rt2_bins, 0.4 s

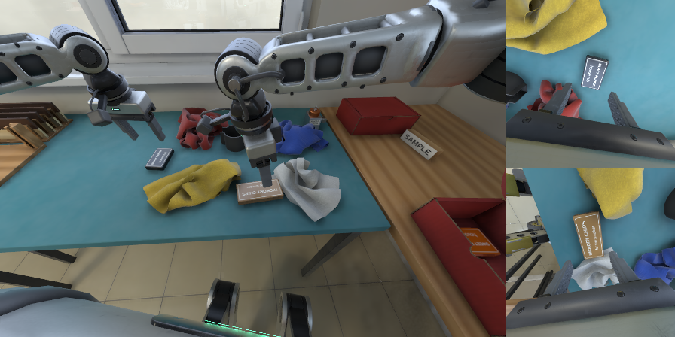R 375 31 105, 6 -17 -98, 94 35 -1, 68. L 447 361 105, 17 1 -99, -9 100 0, 68. Base. Head 9 48. Camera 118 13 390, 66 10 -74, 16 -99 0

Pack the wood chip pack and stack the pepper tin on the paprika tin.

0 129 132 126 127 128 124 97 130 130 126 128 128 128 97 128 128 128 128 128
